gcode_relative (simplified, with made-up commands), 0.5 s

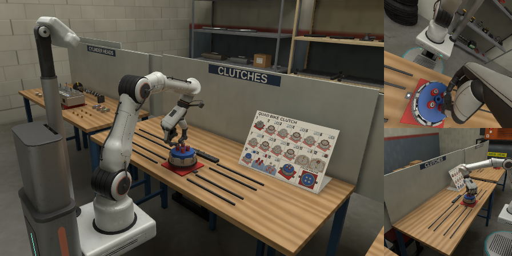R 508 161 120, 18 -4 -98, -97 19 -18, 0, tips 24 51 154, 26 82 157, 10 64 89, -15 61 80, -31 59 72. Base. Camera -379 -932 755, 62 69 -36, 75 -66 2

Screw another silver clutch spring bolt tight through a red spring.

G91 G1 X0.0 Y0.0 Z0.0 A0.0 B0.0 C0.0 S8.1
M100 (thumb) 0.0 -4.1 0.0
M100 (index) -1.1 6.6 0.1
M100 (middle) -0.5 -2.2 12.6
M100 (ring) 0.5 -4.0 6.9
M100 (little) 0.2 -2.8 6.7
